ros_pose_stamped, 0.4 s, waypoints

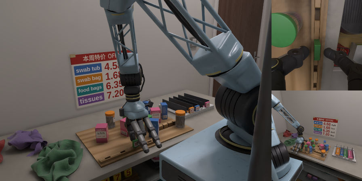R 466 88 57, -6 1 -100, -99 11 6, 28, tips 0 -27 176, 30 125 157, 0 24 178, -30 125 156. Camera -156 552 499, 76 -58 -28, -62 -79 -4
pose: {position: {x: 0.4664, y: 0.0876, z: 0.0567}, orientation: {x: 0.666, y: -0.745, z: -0.024, w: 0.019}}
gripper: {position: 0.0281}
thumb: {thumb_x: 0.0000, thumb_y: -0.0270, thumb_z: 0.1759}
index: {index_x: 0.0303, index_y: 0.1250, index_z: 0.1567}
middle: {middle_x: 0.0000, middle_y: 0.0244, middle_z: 0.1776}
ring: {ring_x: -0.0303, ring_y: 0.1254, ring_z: 0.1564}

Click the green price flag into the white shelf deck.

pose: {position: {x: 0.4659, y: 0.0875, z: 0.0526}, orientation: {x: 0.670, y: -0.742, z: -0.021, w: 0.016}}
gripper: {position: 0.0204}
thumb: {thumb_x: 0.0000, thumb_y: -0.0216, thumb_z: 0.1748}
index: {index_x: 0.0303, index_y: 0.1226, index_z: 0.1580}
middle: {middle_x: 0.0000, middle_y: 0.0180, middle_z: 0.1764}
ring: {ring_x: -0.0303, ring_y: 0.1227, ring_z: 0.1588}
